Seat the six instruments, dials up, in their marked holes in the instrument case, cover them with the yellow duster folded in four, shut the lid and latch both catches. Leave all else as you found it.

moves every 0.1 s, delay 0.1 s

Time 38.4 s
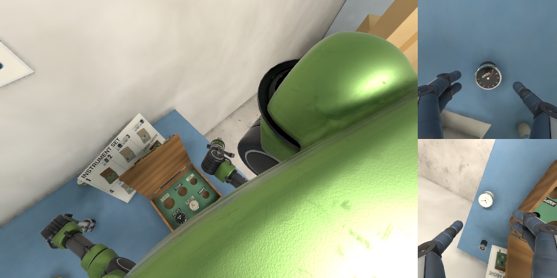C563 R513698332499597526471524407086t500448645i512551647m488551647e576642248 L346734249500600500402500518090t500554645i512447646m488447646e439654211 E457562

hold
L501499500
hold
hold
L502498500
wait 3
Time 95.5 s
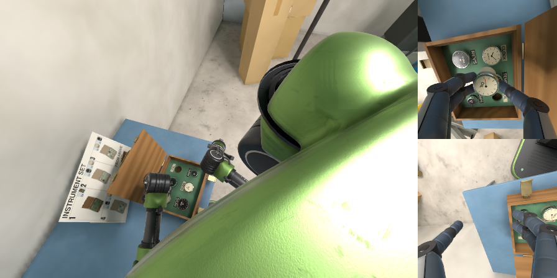C563 R513698332498597525466523409087t500448645i512552646m488551647e575642248 L450709294508600497416508553034t500525645i512473647m488475646e456656201 E457562

L519514567503509504500t500476491
L518513567503509505500
R500499499 L517516560503508504500
L514522549502506504500
L510526532502504503500
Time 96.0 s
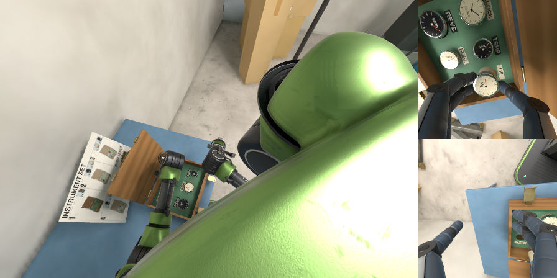C563 R513698333498597526471524407087t500448645i512552646m488551647e575642247 L456715318502600499422502563034t500525645i512473647m488475646e458655220 E457562

L505526517
L502521506
hold
L500505499
hold
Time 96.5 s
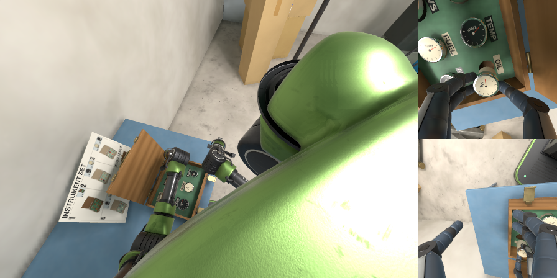C563 R513698333498597526471524407087t500448645i512552646m488551647e575642247 L458724325500600500424500565034t500525645i512473647m488475646e460653230 E457562

hold
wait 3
L499500498
R500499498
R500499497 L499500498
L499499498
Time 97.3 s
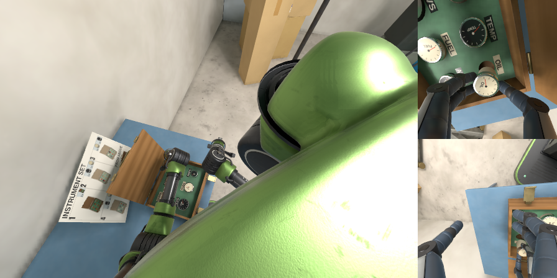C563 R513698333498597526471524407087t500448645i512552646m488551647e575642247 L458724325500600500424500565034t500525645i512473647m488475646e460653229 E457562

hold
hold
hold
L499508497t500476492i500524491m500522492
L499515496
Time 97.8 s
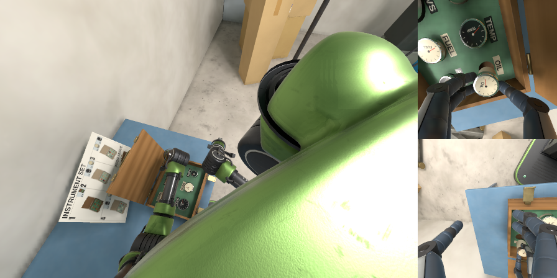C563 R513698332498597526471524407087t500448645i512552646m488551647e576641247 L458724325500600500424500565034t500525645i512473647m488475646e460653229 E457562

L499520496
L499519498
L500517498
L500516498
L500515499
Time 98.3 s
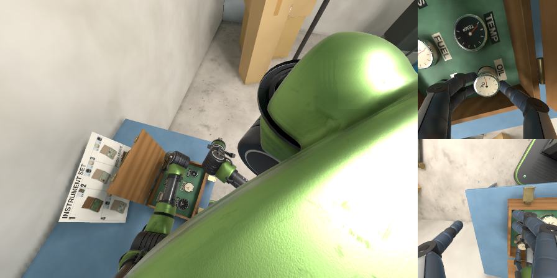C563 R513698332498597526471524407087t500448645i512552646m488551647e576641247 L458733324500600500424500565034t500526645i512474646m488475646e460652230 E457562

L500514499
L500513499
L500511499
L500508499
L500506499
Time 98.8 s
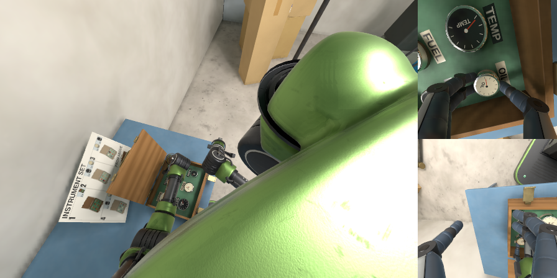C563 R513698332498597526471524407087t500448645i512552646m488551647e576641247 L458738324500600500424500565034t500526645i512474646m488475646e460652232 E457562

hold
hold
hold
Rt500505500i500495500m500496500 Lt500480494i500517495m500515496
Rt500513500i500487500m500488500 Lt500493499i500506499m500505499
Rt500513500m500488500 Lt500501500i500499500m500499500
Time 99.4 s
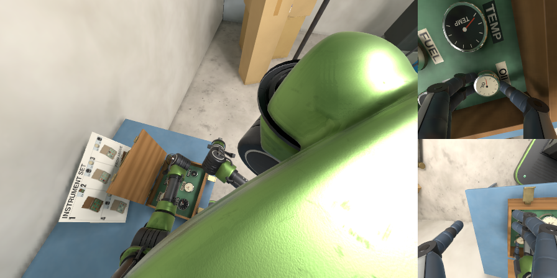C563 R513698332498597526471524407078t500452645i512547646m488548647e576641247 L458739324500600500424500565035t500527645i512474646m488475646e460652233 E457562

Rt500502500i500499500m500499500 Lt500502500i500498500m500498500
Rt500508500i500494500m500494500 Lt500503500i500497500m500497500
Rt500503500i500496500m500496500 Lt500504500i500496500m500496500
Rt500508500i500493500m500493500 Lt500513500i500487500m500487500
Rt500517497i500487498m500487498 Lt500517499i500482500m500486500
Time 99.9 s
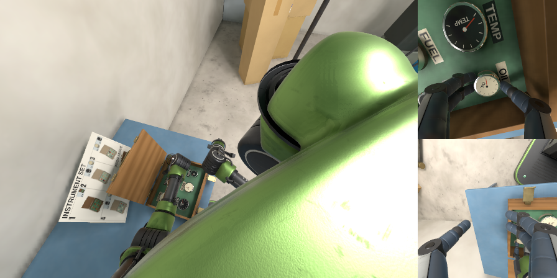C563 R513698332498597526471524407060t500462645i512539646m488539647e576641247 L458739324500600500424500565042t500530645i512471646m488471646e460652233 E457562

Rt500499500i500499500m500499500 Lt500517499i500482500
Lt500508500i500485500m500491501
Lt500500501m500494500
Lt500496501
Li500503500m500495500
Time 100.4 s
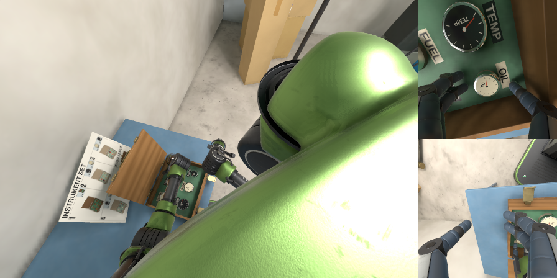C563 R513698332498597526471524407057t500463645i512536646m488536647e576641247 L458739324500600500424500565074t500546646i512451646m488458646e460651233 E457562

Lt500498500i500507501
Li500502501m500500501
Lt500492499i500506500m500508500
Lt500486498i500510500m500513499
Lt500485498i500512500m500514499
Lt500506500i500503500m500497500
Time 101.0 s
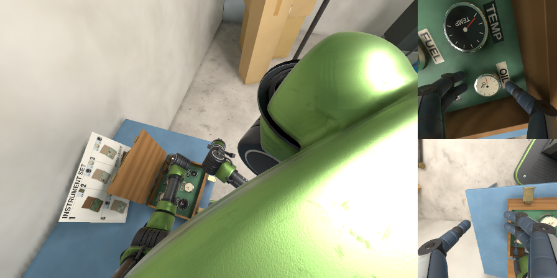C563 R513698332498597526471524407058t500462645i512536646m488537647e576641247 L458739324500600500424500565057t500535645i512457646m488464646e460651233 E457562

Lt500511501i500501500
hold
hold
hold
hold
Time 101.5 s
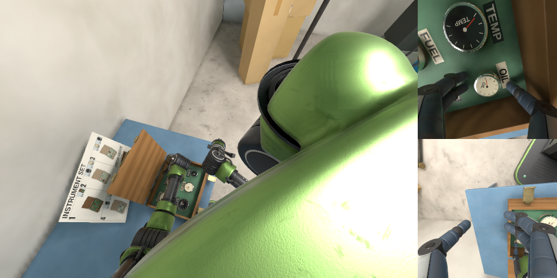C563 R513698332498597526471524407058t500462645i512536646m488537647e576641247 L458739324500600500424500565067t500543645i512458646m488459646e460651233 E457562

L500500499
L500495499
L500488499i500500501
L500474499
L500462499
L500449499
L500442499i500500499
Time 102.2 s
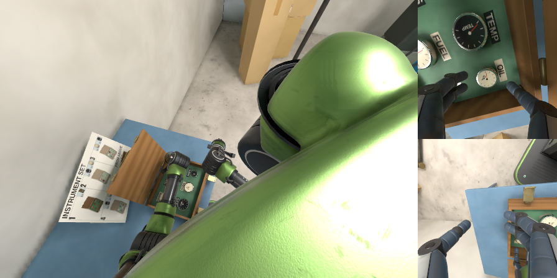C563 R513698332498597526471524407058t500462645i512536646m488537647e576641247 L458728324500600501424499565067t500543645i512458647m488458646e460653229 E457562

L500438498
L500436499
L500436498
L500437499
L500444499
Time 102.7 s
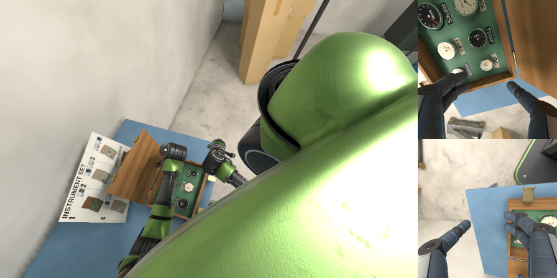C563 R513698332498597526471524407058t500462645i512536646m488537647e576641247 L458702324500600501424499565067t500543645i512458646m488458646e459653227 E457562

L500455499
L500472499
L500486499
hold
hold
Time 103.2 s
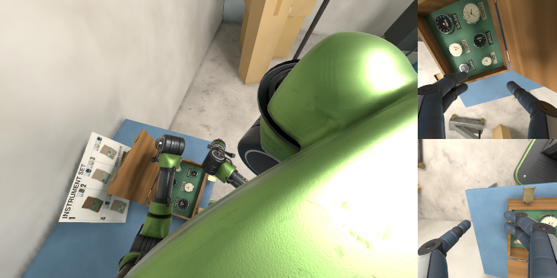C563 R513698332498597526471524407058t500462645i512536646m488537647e576641247 L458690324500600500424500565068t500543645i512458646m488458646e460653228 E457562

hold
hold
B498502501
B494510506
B488520513
B481530519
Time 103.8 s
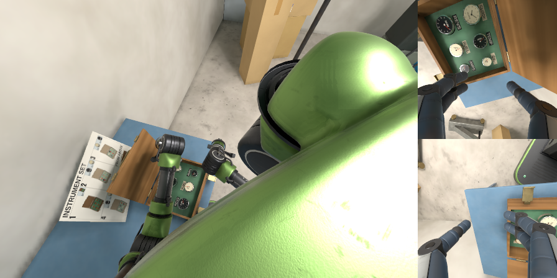C563 R513698331498597525471524407058t500462645i512536646m488537647e574641244 L457690323499600500424500565068t500543645i512458646m488458646e458653224 E457562

B475539525
B471546530
B467551533
B465553534
B465554535
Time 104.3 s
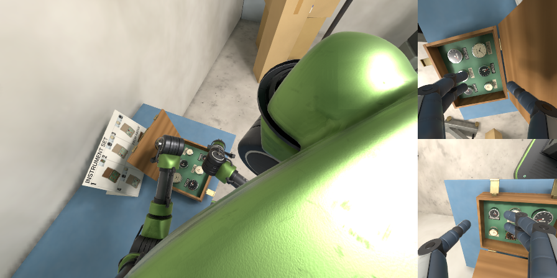C563 R513698332498597526471524407058t500462645i512536646m488537647e576641245 L458690323500600500424500565068t500543645i512458646m488458646e459653224 E457562

B466552534
B468549532
B472543529
B477536524
B483528518
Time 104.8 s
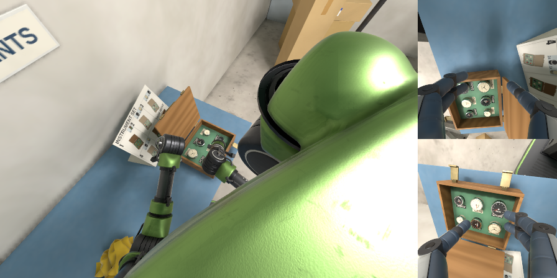C563 R514698333498597526471524408058t500462645i512536646m488537647e576642248 L458690324500600500424500565068t500543645i512458646m488458646e460653230 E457562

B489518511
B495508505
B499507504
B501516509
B501529516
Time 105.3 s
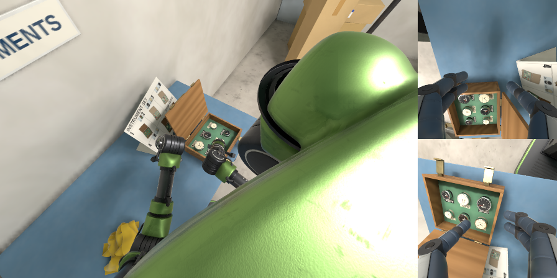C563 R513698332498597526471524407058t500462645i512536646m488537647e573641246 L457690324499600500424499565068t500543645i512458646m488458646e458653227 E457562

B500540522
R493496492501499499500 B499550527
B499558531
B499562533
B499563534
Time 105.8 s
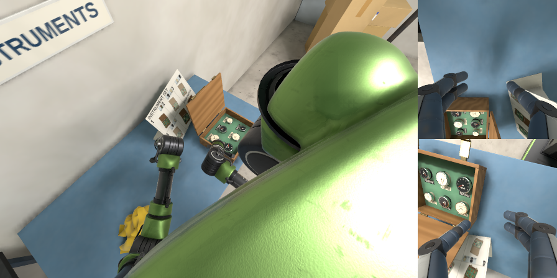C563 R513698332498597526472524407058t500462645i512536646m488537647e574641246 L457690323500600500424500565068t500543645i512458646m488458646e457653225 E457562

B499563534
B499560533
B499555531
B499548527
B499539521
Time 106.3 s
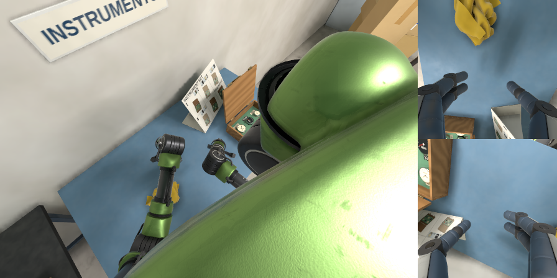C563 R514698332498597526472524407058t500462645i512536646m488537647e575641246 L458690324500600500424500565068t500543645i512458646m488458646e459653227 E457562

B500527515
B500515508
hold
hold
hold
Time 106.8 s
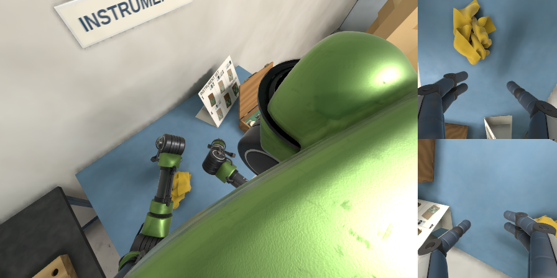C563 R514698333498597526472524407058t500462645i512536646m488537647e577641248 L458690325500600500424500565068t500543645i512458646m488458646e461653230 E457562

hold
hold
hold
L492507493500502500500t500499500i500501500m500501500
R499501499 L486516490500505500500t500492500i500506500m500506500
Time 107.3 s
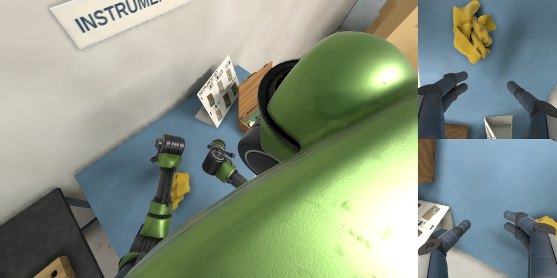C563 R513698332498597526472524407058t500462645i512536646m488537647e576641247 L458690324500600500424500565067t500543645i512458646m488458646e460653228 E457562

R490508497498499500500 L477528485500509500500t500497500i500503500m500503500
R477516493496498500500 L470535481500511500500t500493500i500506500m500506500
R461526489493497499500 L466540478500512500500t500484497i500513499m500513499
R450533486491496499500 L464542476501513500500t500500501i500501500m500501500
R444538484490495499500 L463542476501513500500t500504500
